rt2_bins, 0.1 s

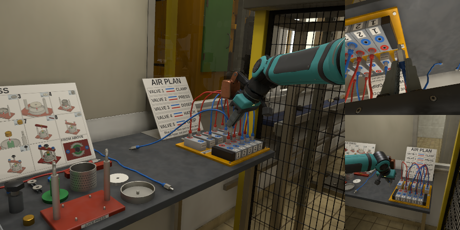R 508 -350 160, 53 -7 -85, 12 99 0, 11. Base. Camera 70 540 402, 60 -76 -22, -78 -63 4

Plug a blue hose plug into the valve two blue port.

0 127 116 125 126 116 129 254 128 128 128
